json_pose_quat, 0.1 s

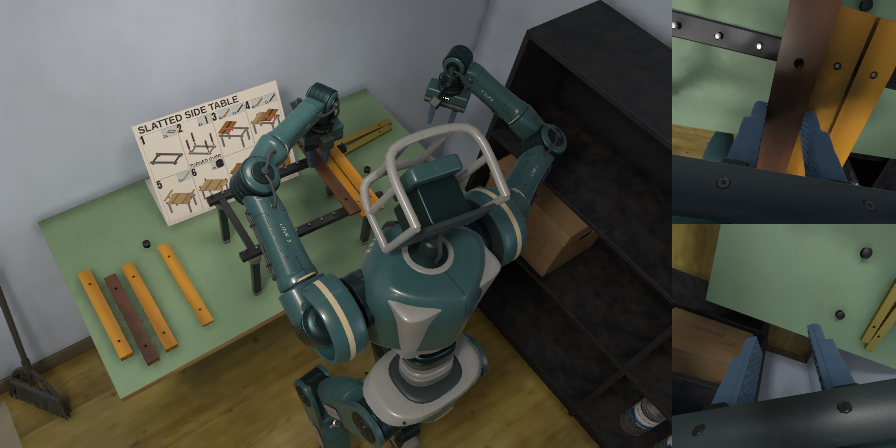R 422 -407 273, 1 -1 -100, 82 58 0, 42. L 486 -51 256, -1 1 -100, -4 -100 -1, 31. Base. Camera -361 558 1416, 45 -37 -81, -55 -83 7
{"right": {"position": [0.422, -0.407, 0.273], "rotation": [0.004, 0.460, 0.888, -0.001], "gripper": 0.042}, "left": {"position": [0.486, -0.051, 0.256], "rotation": [0.003, -1.000, 0.022, 0.004], "gripper": 0.031}, "base": [0.000, 0.000, 0.000]}

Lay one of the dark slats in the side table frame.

{"left": {"position": [0.486, -0.053, 0.245], "rotation": [0.002, -1.000, 0.022, 0.003], "gripper": 0.000}}
